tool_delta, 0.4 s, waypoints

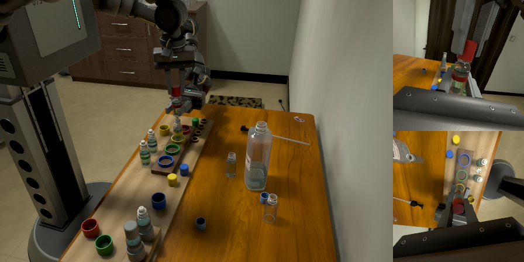R -67 368 785, 0 100 1, -99 0 -12, 25. L -74 430 768, -38 -5 -92, -92 0 38, 29. Base. Camera 590, -1 55 84, 100 2 0

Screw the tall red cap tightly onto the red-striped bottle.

R500500501500500607485 L501500499500500500490 B500500500
